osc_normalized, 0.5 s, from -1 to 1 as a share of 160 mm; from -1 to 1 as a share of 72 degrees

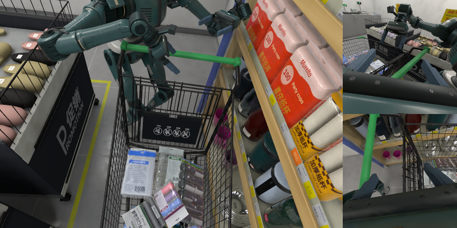R 432 -168 1092, 39 56 -73, 79 -62 -6, 110. L 421 54 1161, -16 -97 -15, -98 18 -12, 110. Camera 855 -695 1601, -37 50 -79, 70 70 12

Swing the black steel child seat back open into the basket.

[0.008, -0.171, -0.226, -0.017, 0.101, -0.063, -1.00, 0.000, 0.000, 0.000, 0.000, 0.000, 0.000, -1.00]
